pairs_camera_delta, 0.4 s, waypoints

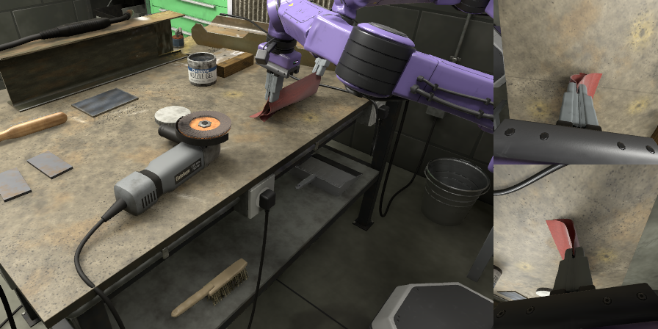R 204 -266 1083, -35 87 36, 74 49 -46, 3. L 64 -173 956, -10 76 64, -74 -49 46, 3. Camera 1350, 1 -82 -58

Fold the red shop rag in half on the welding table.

R: position x=+32 y=+56 z=+6 rotation rx=-4.1 ry=+2.7 rz=-3.8 grip=+1 | L: position x=+32 y=+57 z=+4 rotation rx=-3.9 ry=+2.6 rz=-3.7 grip=+1
